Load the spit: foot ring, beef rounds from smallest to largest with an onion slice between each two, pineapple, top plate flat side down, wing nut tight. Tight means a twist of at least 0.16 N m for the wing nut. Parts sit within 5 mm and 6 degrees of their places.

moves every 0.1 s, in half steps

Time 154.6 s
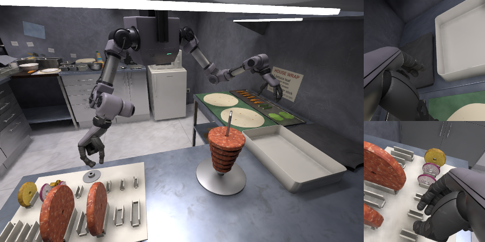C530 R420614368523591464403517483018t515530624i522563625m505564625r489540566l473538560e394591458 L633596493500600500437500578096t515512623i526395624m505394625r484394622l460398603e563584560

R396530486490506540500
R396530486490506540500
R398528487492504538500
R417522488492502531500
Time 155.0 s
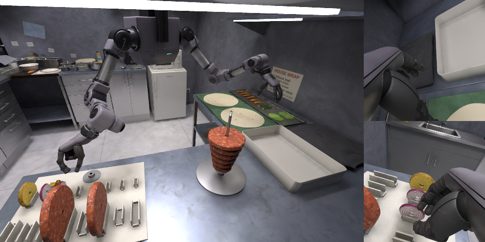C530 R397620365496591458402489486018t515530624i522563625m505564625r489540566l473538560e386589461 L633596493500600500437500578096t515512623i526395624m505394625r484394622l460398603e563584560

R440518491493502522500
R469512495496502512500
hold
R500500500
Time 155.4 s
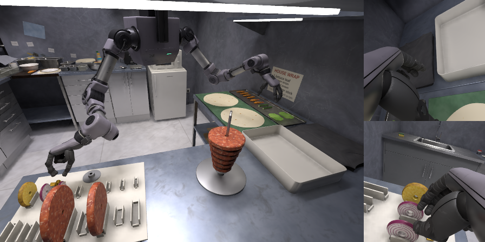C530 R388622364486588456403478487018t515530624i522563625m505564625r489540566l473538560e384589462 L633596493500600500437500578096t515512623i526395624m505394625r484394622l460398603e563584560

hold
R500502500
R503518492
R505536484
R506546482
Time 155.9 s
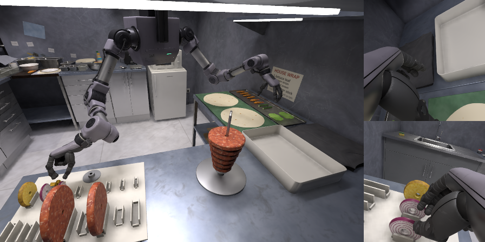C530 R389626362486589456403478487018t515530624i522563625m505564625r489540566l473538560e387590462 L632597493500600500437500578096t515512623i526395624m505394625r484394622l460398603e563584560

R503542482t500502500i500498500m500499500
R502528487t500505500i500495500m500495500
R502514494t500505500i500495500
R501506498t500505500i499494500m500495500
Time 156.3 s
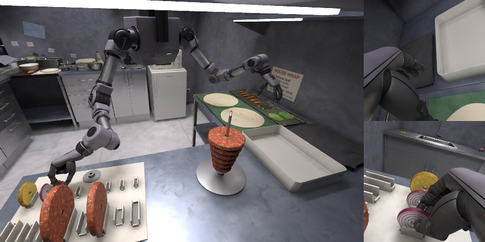C530 R389632359486588456403478487010t515534624i522559626m505560625r489540566l473538560e392592461 L633596493500600500437500578096t515512623i526395624m505394625r484394622l460398603e563584560

Rt500505500i499494500m500495500
Rt500504500i499494500m500495500
Rt500499500i500499500m500497500
Rt501506497i500496498m500498498r500500499l500500499
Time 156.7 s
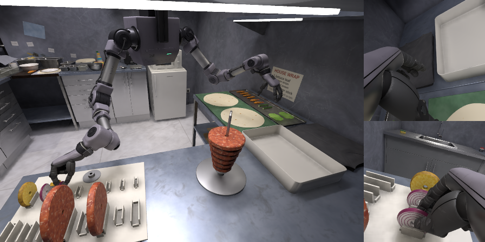C530 R389633359486588455403478487005t515535625i521556626m505556626r489540566l473538560e392592461 L632596493500600500437500578096t515512623i526395624m505394625r484394622l460398603e563584560

R500500500t502513495i500494497m500497497r500500497l500500497
R500496500t502517494i499492497m500495497
R500482500r500500497
R499468502t502514495r500500497l500500498
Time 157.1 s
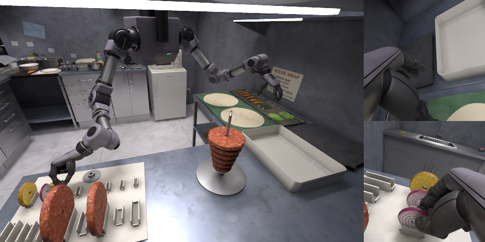C530 R389631359486588456403478487003t515538624i521556626m505556625r489540563l473538557e392591460 L633596493500600500437500578096t515512623i526395624m505394625r484394622l460398603e563584560

R497440515r500500497l500500498
R495418526r500500497l500500498
R512414531500500493500r500501497l500500498
R534424528499500484500
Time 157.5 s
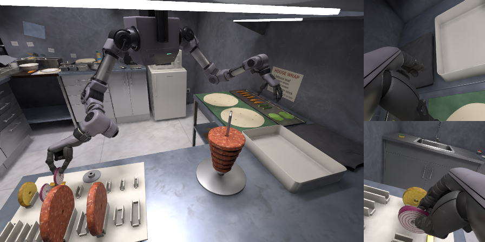C530 R390617364487589455403480487003t515538624i521556626m505556625r489540559l473538554e382587461 L632597493500600500437500578096t515512623i526395624m505394625r484394622l460398603e563584560

R566440521499500474500r500501498l500501498
R589452518499498467500
R601460515499498464500r500501498l500501498
R602462513498498462500
